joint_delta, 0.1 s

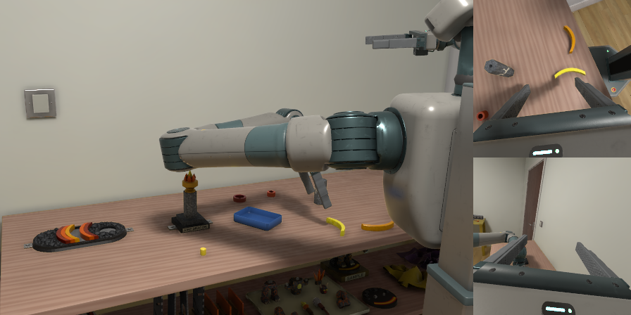R joints 84 40 -42 116 -81 45 2, 557 -9 543, 26 96 -7, 96 -26 8, 128. L joints 72 55 -72 130 -91 75 -13, 477 159 86, 4 -41 -91, -100 -9 -1, 118. Torso joints 635. Base. Camera -807 608 552, 96 -15 -25, -15 -99 2

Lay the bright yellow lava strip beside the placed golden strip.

R500500500500500500500500 L463486491561446468561500 B500500500
